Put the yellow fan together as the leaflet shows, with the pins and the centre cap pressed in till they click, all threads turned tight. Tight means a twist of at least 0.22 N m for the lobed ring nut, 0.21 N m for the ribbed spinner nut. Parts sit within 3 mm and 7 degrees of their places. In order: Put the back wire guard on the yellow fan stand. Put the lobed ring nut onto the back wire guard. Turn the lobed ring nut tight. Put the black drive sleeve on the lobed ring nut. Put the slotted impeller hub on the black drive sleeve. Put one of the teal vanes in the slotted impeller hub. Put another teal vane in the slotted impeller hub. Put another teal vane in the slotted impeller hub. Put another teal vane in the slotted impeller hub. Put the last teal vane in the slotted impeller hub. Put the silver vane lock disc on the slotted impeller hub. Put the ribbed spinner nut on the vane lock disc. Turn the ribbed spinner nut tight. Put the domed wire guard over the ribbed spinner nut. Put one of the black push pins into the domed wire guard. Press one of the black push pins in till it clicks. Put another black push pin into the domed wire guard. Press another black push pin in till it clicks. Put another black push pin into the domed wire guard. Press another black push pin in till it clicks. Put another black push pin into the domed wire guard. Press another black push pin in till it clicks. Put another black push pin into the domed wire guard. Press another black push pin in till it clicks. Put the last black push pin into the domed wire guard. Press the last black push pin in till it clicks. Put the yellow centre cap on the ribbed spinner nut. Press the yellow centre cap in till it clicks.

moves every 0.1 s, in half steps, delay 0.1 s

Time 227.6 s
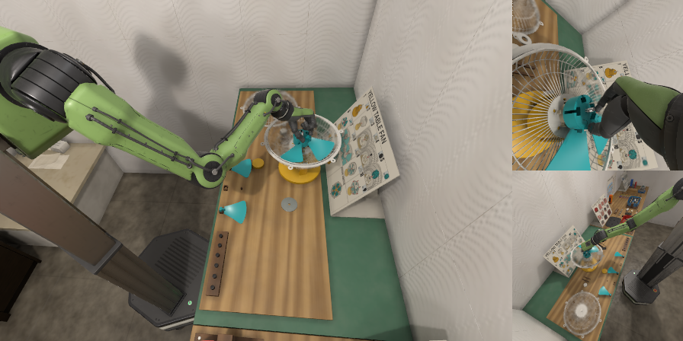C552 R534671419534589471573495569014t515526624i516568626m507543570r490542562e458635356

R500486500501502498500m500500502r500499503
R498474499503506500500m500501502
R496478499506516505500r500500501
R494488498509524511500
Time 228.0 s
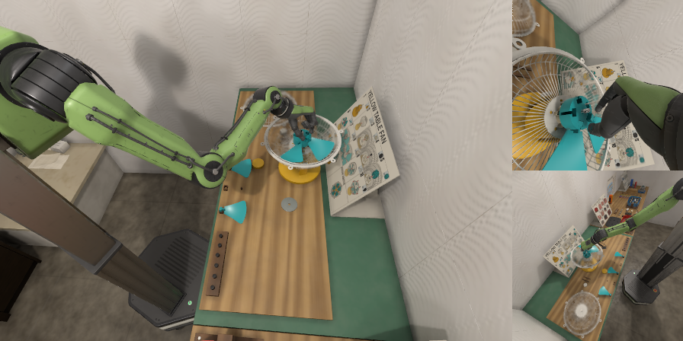C552 R534668419533590471574494567015t515526624i515568626m507543573r490541566e459634356

R493496499510530513500
R494498498508530515500
R494498498510532513500
R494496498510532513500
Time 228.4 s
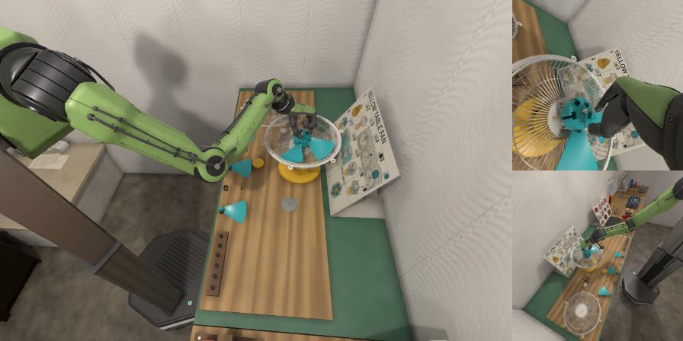C552 R532667419519594472586498551015t515526624i515568626m507544574r490540566e460633360

R494496498510532513500
R494498498508530512500
R496502499507526511500
R497506497505520507500
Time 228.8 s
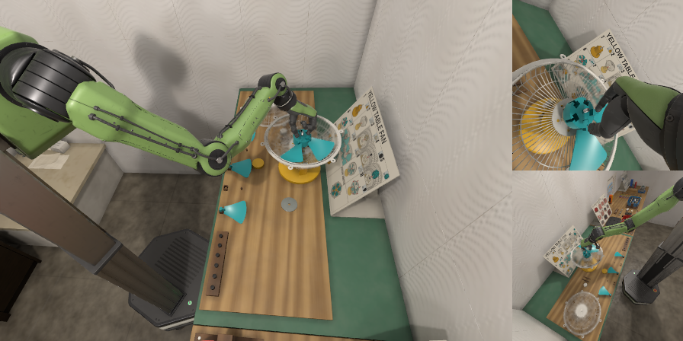C552 R530667418502597476596504527015t515526624i515568626m507544574r490540566e461631364

R500512497503512505500
R500520497
R500518497
R498516493499502502500
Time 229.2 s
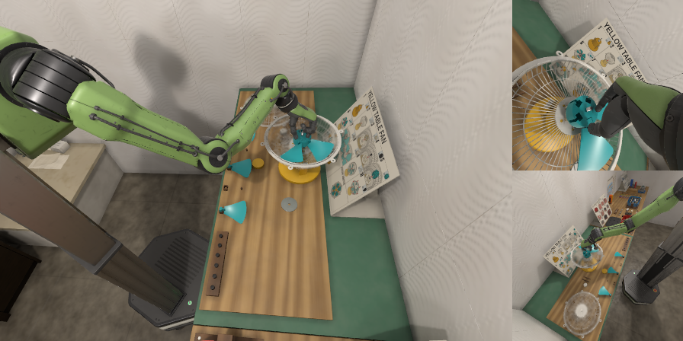C552 R530670418497598478598507520015t515526624i515568626m507544574r490540566e461631366

R491508492497502503500
R482506490493502505500
R478506492494500508500
R477506496495500506500
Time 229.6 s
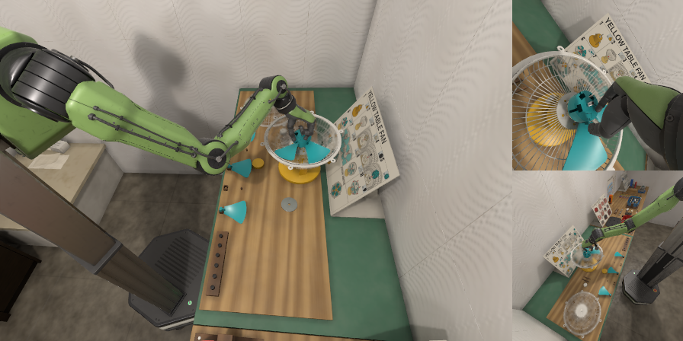C552 R527670416495597476598509519015t515526624i515568626m507544574r490540566e461632365

R477506502498500506500i501500499
R478506505498500506500
R478506510498498506500
R481502513499498504500
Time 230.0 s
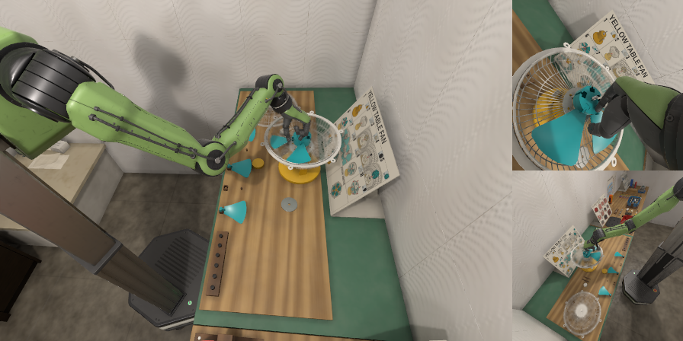C552 R523670416493596475598512518015t515526624i515567625m507544574r490540566e460633365

R487490512500498503500i500501501
R492476509
R496466505501500498500
R499466502
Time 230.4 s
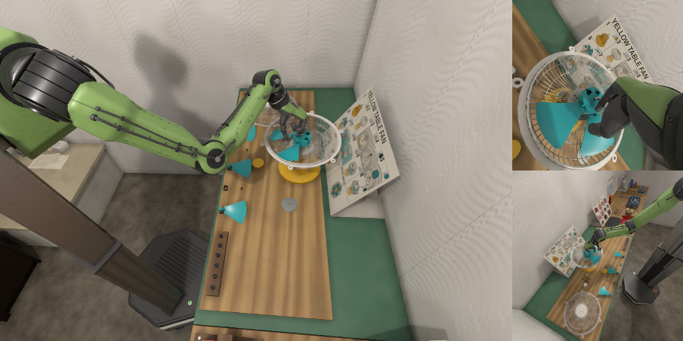C552 R520668419491596475597514519015t515526624i516568625m507544574r490540566e459633366

R497478500
R500492500500500500500
R500500500
hold
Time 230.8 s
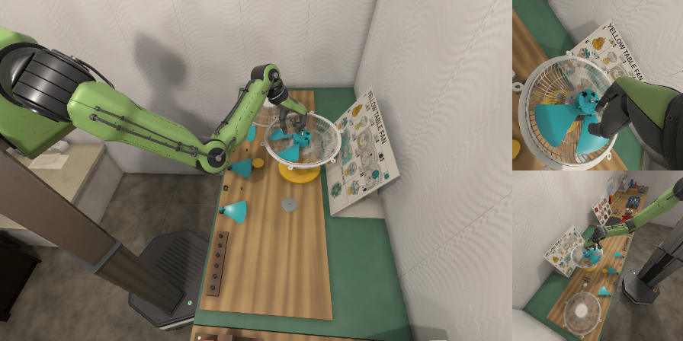C552 R520663419492596475597513519015t515526624i516568625m507544574r490540566e460632367

R497500500500498500500
R486500498498494499500
R471500497497486497500
R453502494494478498500
R438502492494472498500
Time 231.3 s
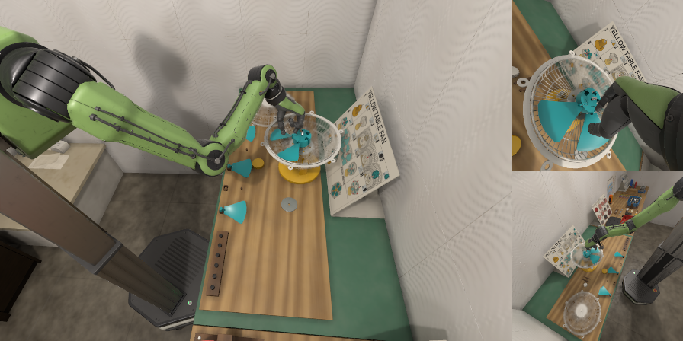C552 R519663418494596474597512522015t515526624i516568625m507544574r490540566e459634365

R430504490493468496500
R428506489494466498500
R427508487495466496500
R425512486497466497500
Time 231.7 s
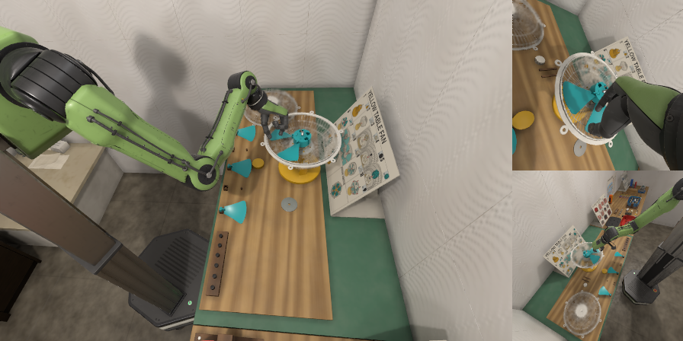C552 R506664416503595469590511542015t515526624i516568625m507544574r490540566e452639356

R425518483497466497500
R429524482498466496500
R433536477498464496500
R435546471498466496500
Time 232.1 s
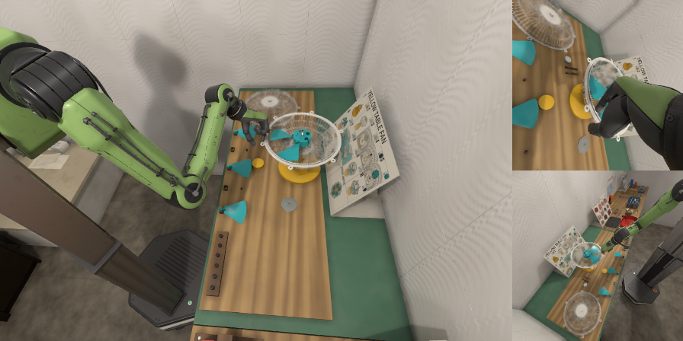C552 R489668412515594469575509566015t515526624i516568625m507544574r490540566e442644344

R440556465498466496500
R446564459498466496500
R448570450498466496500
R447570445500466497500
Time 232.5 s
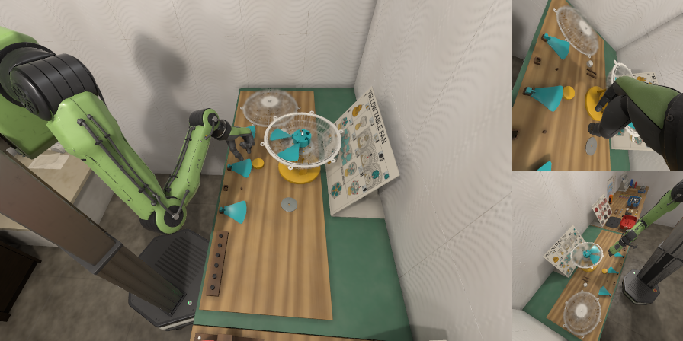C552 R477679404526593473556508583015t515526624i516568625m507544574r490540566e432644327

R444566439500466497500
R444566434500466497500
R443562431500466500500
R443558428500470500500
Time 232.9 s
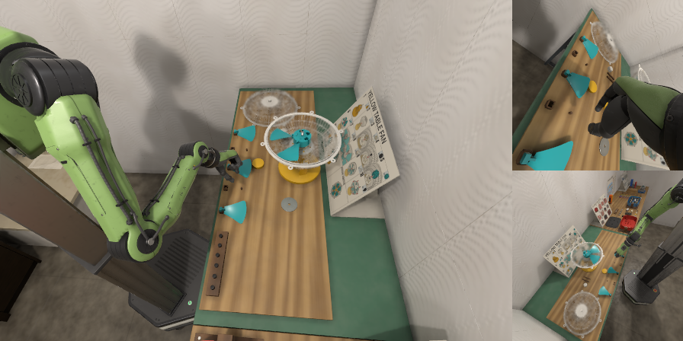C552 R466693392534592480533508594015t515526624i516568625m507544574r490540566e423637308

R445552429502472501500
R449546436503478503500
R462532452503484503500
R475518468502490501500
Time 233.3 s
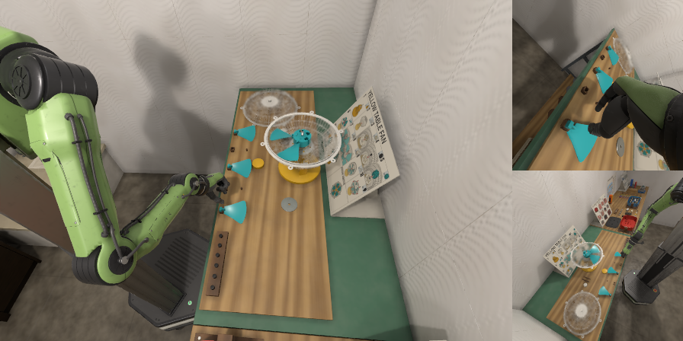C552 R455704377537592488513507599015t515526624i516568625m507544574r490540566e417627295

R487508484
hold
hold
hold
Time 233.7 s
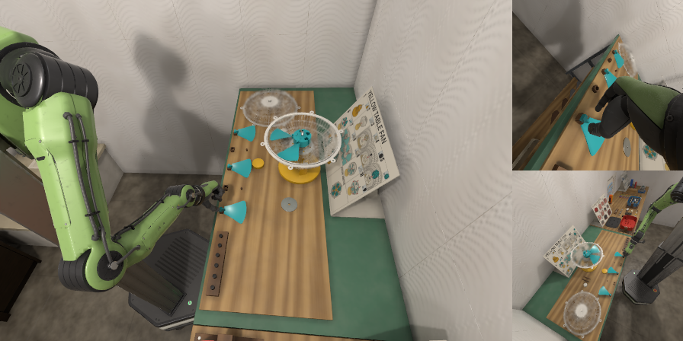C552 R452707373537593491509506599015t515526624i516568625m507544574r490540566e415625292

R500506500504502501500
R500514500507504504500
R500520500507506504500
R500522500507506504500
R500522500504504501500
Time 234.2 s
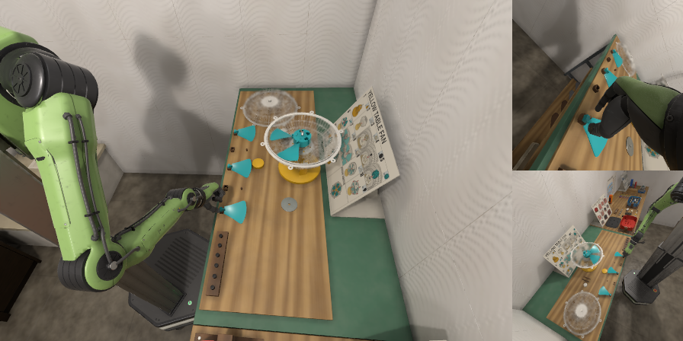C552 R452709373535593493511503599015t515526624i516568625m507544574r490540566e414625293

R500522500
R500518500
R500512500
R500508500
